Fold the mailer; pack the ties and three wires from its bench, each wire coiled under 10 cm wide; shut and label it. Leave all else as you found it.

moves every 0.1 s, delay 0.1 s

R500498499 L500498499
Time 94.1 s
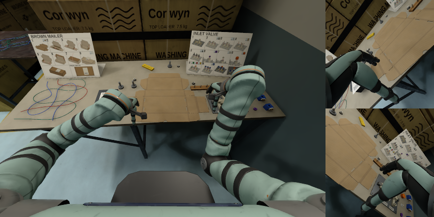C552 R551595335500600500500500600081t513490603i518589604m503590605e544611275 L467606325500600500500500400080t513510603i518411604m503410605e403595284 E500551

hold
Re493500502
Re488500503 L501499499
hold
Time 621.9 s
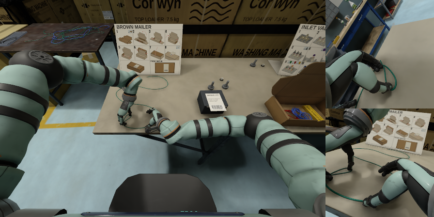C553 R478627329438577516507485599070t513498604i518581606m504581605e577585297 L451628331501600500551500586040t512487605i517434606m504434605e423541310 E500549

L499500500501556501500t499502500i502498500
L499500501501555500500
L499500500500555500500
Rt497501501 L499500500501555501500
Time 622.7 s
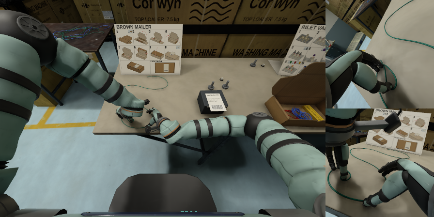C553 R479627329438577516507485599070t513498605i518581606m504581605e577585297 L451628332500600500581500442040t513487604i518434605m504434605e432523309 E500549

L499500498500547500500t499499500i500502500m500502500e478494495
L499499498500510500500t499496500i499505500m500504500
Rt496500499 L499498500500471499500t499495500
L501495500501455500500i499505500m500504500
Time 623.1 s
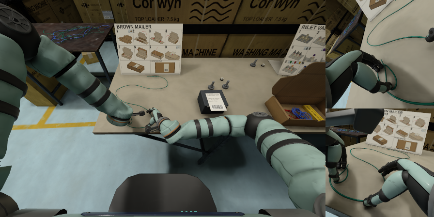C553 R479626329438577516506485599070t512499605i518581606m504581605e578585297 L451628331500600500555500416036t513485604i518437605m504437605e428519307 E500549

L501490499500454500500t500496499m500501500
Rt497500500 L500483499500454500500t501485497i500510498m500505499e500503501
L500477500500453500500t501498500i500502500m500500501
L501478502500449500500t501491498i500507498m500504499
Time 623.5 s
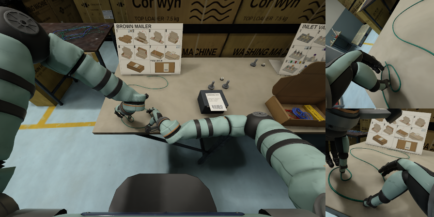C553 R479626329438577516507485599070t513498604i518581606m504581605e577585296 L451622331500600501596500471021t513476603i518444605m504441604e430522308 E500549

L503482505500445500500t500506502i500495501m500499501
L504484506499444500500
L504484506499443500500t499507501
L504484506500443500500
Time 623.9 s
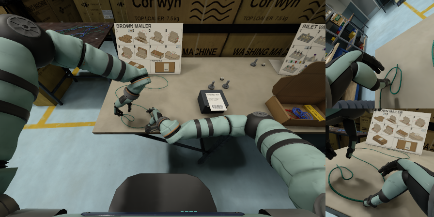C553 R479626329438577516507485599070t513498605i518581606m504581605e578585297 L452615333500600500586500552025t513479605i518441605m504441605e430525308 E500549

L503485506500444500500
L502487504500445500500
L501490503500444499500
Rt497500499 L500494501500444499500
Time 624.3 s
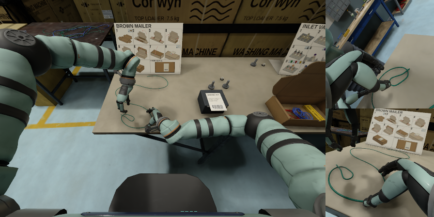C553 R479626329438577516507485599070t513498605i518581606m504581605e578585296 L454609336500600500517500599028t512481604i518440605m504440605e424530308 E500549

L499497500500444500500
L499499499501444500500
L499499499501447499500
L500498498500467499500
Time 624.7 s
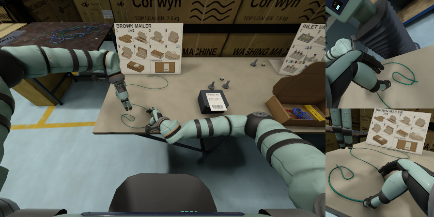C553 R479626329438577516506485599071t512498604i518581606m504581605e578585296 L454608336499600500437499578028t512481604i518440605m504440605e407535303 E500549

L500498498500489499500
Rt498500500
hold
Rt498500501 L501501499500496500500t500497500i500503500m500503500
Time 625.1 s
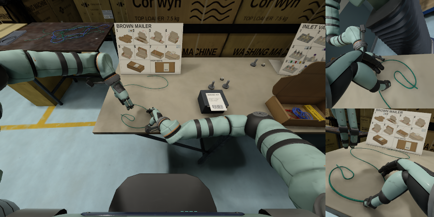C553 R479626329438577516506485599070t512498604i518581606m504581605e578585297 L454608336500600500423500564028t512481604i518440605m504440605e400536300 E500549

L499508496500477500500t500495500i500505500m500505500
L498515493501456500500i500505500m500505500
L497517492501447500500t500496500i500505500m500505500
L498517492501447500500t500497500e478490479
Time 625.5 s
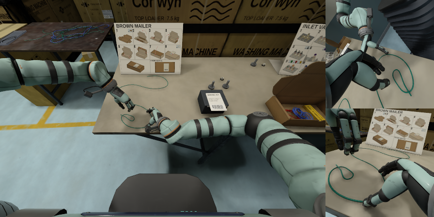C553 R479626329438577516506485599070t513498605i518581606m504581605e578585296 L454613335499600500403499525019t512477604i518445605m504445605e392537294 E500549

L499513493501456499500t501494499i500505499m500503499
L501509495501467499500t500500501i500501500m500501500
Rt499499499 L502509496500473499500t500497499i500503499m500502499
Rt499499499 L503508495500475499500t500501500i500498500m500499500
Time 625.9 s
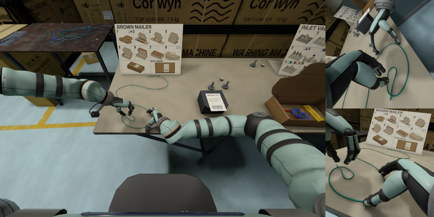C553 R479627329438577516506485599070t512499605i518581606m504581605e578585297 L453620333499600500406499465013t513474604i518449605m504448605e388531290 E500549

L502504495500476499500e551455523
L499500498500476500500t500501501e537472514
L498502499501476501500e520490508
L498503498501477501500e512498506
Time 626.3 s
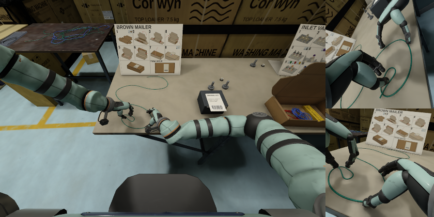C553 R479627329438577516506485599071t513498604i518581606m504581605e577585296 L453623332501600500426501433014t513474604i518447605m504447605e403516296 E500549

L498503498500479501500e508501505
Rt498500500 L500510498500487501500
L501515499500499500500t500503500i500498500m500498500e493520504
L501510499500524500500t500508499i500492500m500492500e474526494
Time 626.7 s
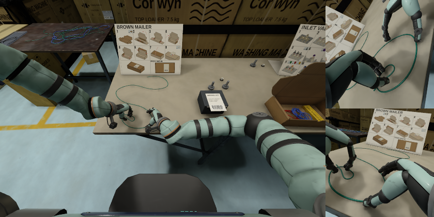C553 R479627329438577516506485599070t513498604i518581606m504581605e578585297 L453627332500600500443500418014t513474605i518447605m504447605e407517299 E500549

L501502499500547499500t500513499i500488500m500488500
L498500499500557500500t499513500
L495500499500559501500t499511500i500494500
Rt498500500 L495500499500559501500t499508500i500496500m500497500
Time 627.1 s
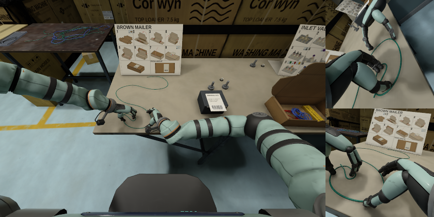C553 R479627329438577516506484599070t513498604i518581606m504581605e578585297 L453628332500600500404500472037t513485604i517436605m504436605e395529295 E500549

L496500499500559500500t500503500m500498500
L499500499500559500500t500499500
L500500499499559501500i501500501m500498501
L499500499499559501500t500495500i501501500m500501500
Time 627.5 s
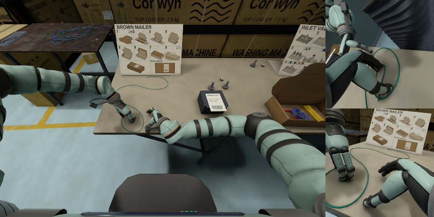C553 R479627329438577516506485599071t513498604i518581606m504581605e578585297 L452628331501600501418500557043t513489604i517433605m504434605e398540299 E500549

L499500499500559501500t500492500i500505500m500502500
L499500498501559502500t501488499i500508499m500504499
L499500499501559502500t500494500i500504500
L499500500500559502500t499502500i501499500m500501500
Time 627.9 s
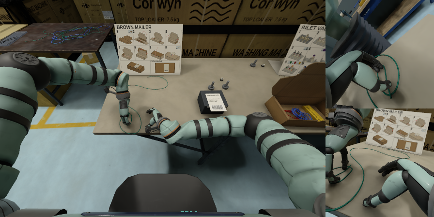C553 R479627329438577516506485599070t513498604i518581606m504581605e578585297 L452628331501600501492499600030t514480604i517438605m504437605e416541308 E500549

L499499500500560502500t499504501i501499501m500501501e540484506
L499499499501560501500
L499499499501559501500
Rt497500500 L498500500501559502500t499501500m500501500
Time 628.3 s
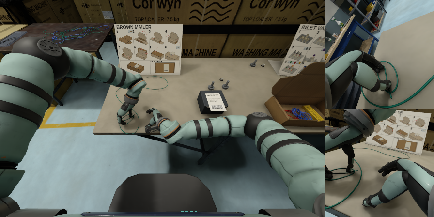C553 R479627329438577516507485599070t513498605i518581606m504581605e577585297 L451628331501600500573499569031t514482605i517438605m504438605e431534311 E500549

L498500501501559501500t499500500i501500500m500501500
L499500500500560501500m500501500
L499500500500559501500e496488497
L500500500501559500500
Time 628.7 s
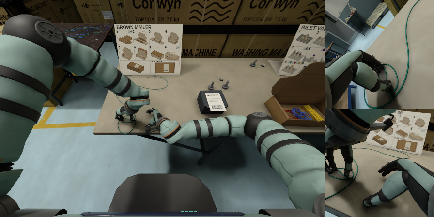C553 R479627329438577516507484599070t513498605i518581606m504581605e577585297 L451628331500600500599500487030t514482605i518439605m504439605e438525309 E500549

L499500500501559500500i499500500
L499500498501559500500e488487495
Rt496500499 L500500498500555500500e465497495
L500500498500535500500
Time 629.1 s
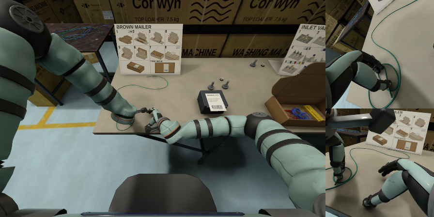C553 R479627329438577516507485599070t513498605i518581606m504581605e577585297 L451628331500600500553500415029t514481605i517439605m503440605e433518307 E500549

hold
hold
hold
L500499500501479500500t499496499i500503500m500501500
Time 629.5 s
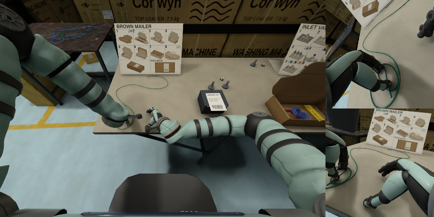C553 R479626329438577516506485599070t512498604i518581606m504581605e578585297 L451628331500600500535500406029t514481605i517439605m503440605e426518306 E500549

L499498500501458500500t500492498i500506499m500503499
Rt497499500 L500495500500452500500t501489498i500507499m500504499
L501490500500453500500
L500482499500453501500t499506501i501497501m500498501
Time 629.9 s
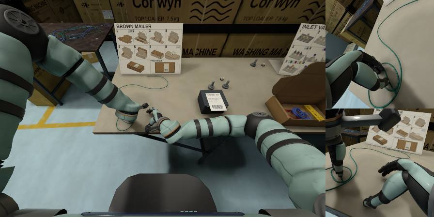C553 R479626329438577516507485599071t513498604i518581606m504581605e578585297 L451627331501600500580499440017t514473603i517445604m503443604e430521307 E500549

Rt497500500 L500477500500452501500e499503501
L502478502500449500500
L503481505500445500500i500498500
L504484506500444500500
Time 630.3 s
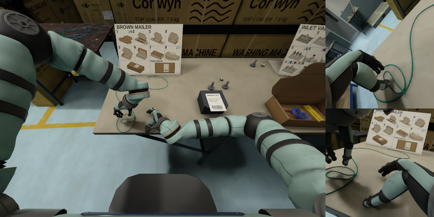C553 R479627329438577516507484599070t512498604i518581606m504581605e577585297 L452619332500600500599500511026t513480604i518441605m504441605e430523308 E500549

L504484507500444500500
Rt497500500 L503484506500444500500
L503485505500444500500
L502487504500444500500
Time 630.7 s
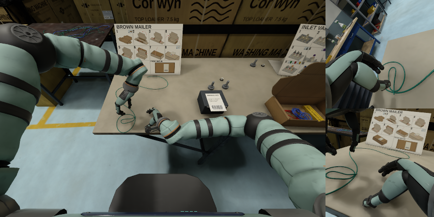C553 R479627329438577516507485599071t513498604i518581606m504581605e577585296 L453612335500600501556500583028t512481604i518440605m504440605e428528309 E500549

L501490504500444499500
L500494502500444499500
L499498500500444500500
L499499498500444500500
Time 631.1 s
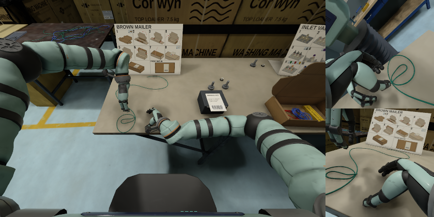C553 R479627329438577516506485599070t513498605i518581606m504581605e578585296 L454609337500600500474500597028t512481604i518440605m504440605e416534307 E500549

L499499498501447499500
L500498499501467499500
L500498499500489499500
hold
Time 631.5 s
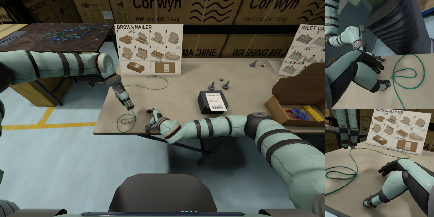C553 R479627329438577516506485599070t512498605i518581606m504581605e578585297 L454609337500600500423500564028t512481604i518440605m504440605e401536300 E500549

hold
R497500504503498504500t499502500i500498500m500497500 L498508497501479500500t500498500i500502500m500503500e485500490
R493499509506496507500t500508500i500493500m500492500e501507495 L495516494501457500500t501496500m500501500
R491499510507495508500t500512500i500489500m500488500e501513491 L493518492500449500500t501487498i500508499m500504499
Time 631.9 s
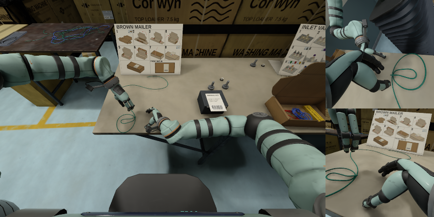C553 R477627330435574516505483598070t513497604i518580606m504579605e577585296 L453612336499600500411499546026t512480604i518441605m504442605e397536298 E500549

R491499510507495509500t499512500i500489500m500488500e500513491 L493518493500449499500t500499500i500501500m500501500
R493499510506496509500t499511500i500489500m500489500e499512491 L494517494501452499500t501492498i500506499m500505499
R495499509505496508500t499504500i500496500m500495500e499514490 L496515494501456500500t500505501i500498500m500500501
R497498507505496507500t500504500i500495500m500496500e498513491 L500512494501462499500m500499500
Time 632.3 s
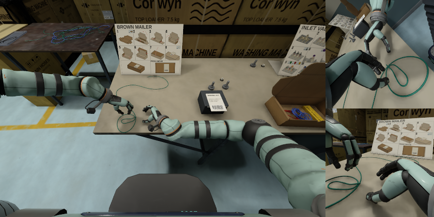C553 R474627336425564517501474597042t513511605i518566606m504565605e579590293 L451620334499600500404499473015t513473603i518446605m504445605e387534289 E500549

R498498506504497505500t500503500e498509494 L503505495500470498500i500497501
R498498505503498504500t500504500 L501500497500475499500m500499500e543462519
R497499504503498504500t500506499i500495499m500498499 L498500499501476501500e525483510
R496499503503498504500t500502500i500499500m499500500e496510492 L496505498501479502500e511498506
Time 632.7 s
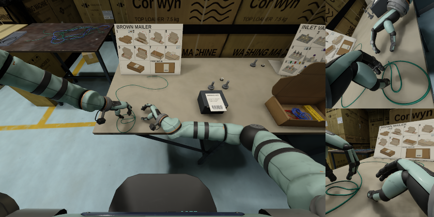C553 R472626338420557517499469595036t513515605i518563606m504563605e577594290 L450623333502600500425501434022t513478604i518443605m503443605e400518295 E500549

R498500501i500501500m500501500e497511491 L497512497500488501500e502511506
R500500500i500502500e499507494 L500515498500504501500t500504500i500496500m500496500e493520503
Rt500499500 L504509499500529500500t500509500i500491500m500491500
L505502500500549500500
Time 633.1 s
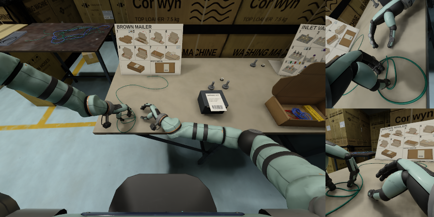C553 R471626339418555517498467595034t513516605i518563605m504563605e577598287 L450628333500600500428500431025t513480604i518442605m503441605e401521297 E500549

R500499499 L501500501500556501500t499507500i500493500
L499500501500557501500t499505500i500495500m500497500
L501500500500558500500i500496500m500498500
L504500500500558499500
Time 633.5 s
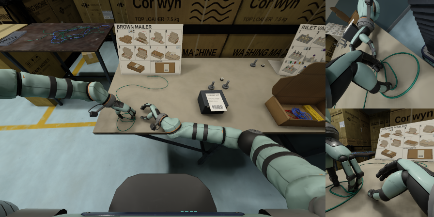C553 R471627339418555517498467595035t513516604i518563605m504564605e577598287 L451628333499600500400499507039t513487604i517434605m503435605e391537294 E500549

L506500500500558500500i501498500
Rt499499500 L505500500500558501500e548507528
L505500501500558501500t498501500e553501525
L505500501500558501500t497501500i500498500
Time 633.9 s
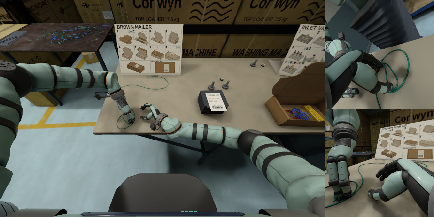C553 R471627339418555517498467595035t513516604i518563605m504564605e576598287 L453628334501600501441500581042t514488604i518433605m503434605e405543303 E500549

L505500500500558502500t498496500i500502500m500501500
L504500500500558502500t499491499i500506500m500502500
L502500500500558502500t500487498i500509499m500504499
Rt498498500 L500500499501558502500t500490499m500503500
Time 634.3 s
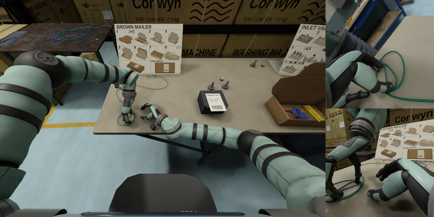C553 R471627339418555517498467595035t513516604i518563605m504564605e576598287 L454628334501600500523500597037t514484604i518434605m503435605e425541310 E500549

L499499499501558501500t499495500i500505500m500503500
L499499499501559501500t499499500
L500499499501559501500t499501501i500500501
L500499500500558501500m500501500
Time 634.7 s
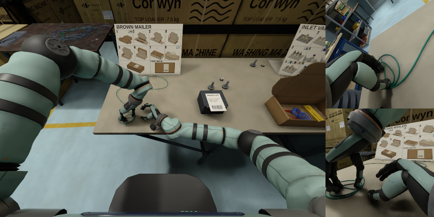C553 R471627339418555517498467595035t513516604i518563605m504564605e576598287 L454628334501600500590499544026t514478604i517440605m503439605e436534311 E500549

L500499500500558501500
L499500500501557501500t499501500i501500500m500502500e500481496
L499500499501557500500e491486496
Rt498499500 L500500498500557500500
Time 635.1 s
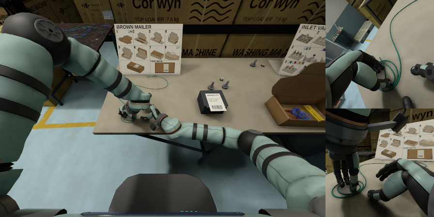C553 R471627339418555517498468595035t513515604i518563605m504564605e576598287 L454628335500600500591500459025t515478604i518440605m503440605e438524309 E500549

L499500498500558500500t498502500e481488495
Re499500500 L499500498500551500500e466498496
L499499498501528500500
Rt497498501
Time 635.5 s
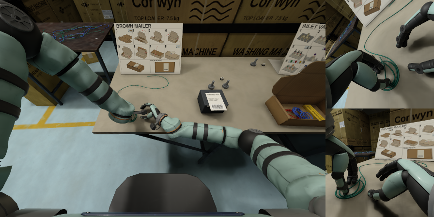C553 R471626339418555517498468595035t512515604i518563605m504564605e576598287 L454628334499600500537500407026t514479604i518440605m503441605e429519307 E500549

Rt500500501 L500500499500501499500
Rt499499500
hold
L500499500501493500500t499499500i500501500
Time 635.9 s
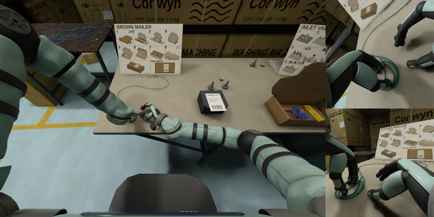C553 R471627339418555517498468595034t513516605i518563605m504564605e576598287 L454628334500600500534500406026t514479604i518440605m503441605e427520307 E500549

L500499500501474500500t499495500i500504500m500502500
Rt499498500 L500497500500458500500t500494499
Rt499498500 L500494499500452500500t500496500
L500488499500452500500t500505501i500498501m500498501
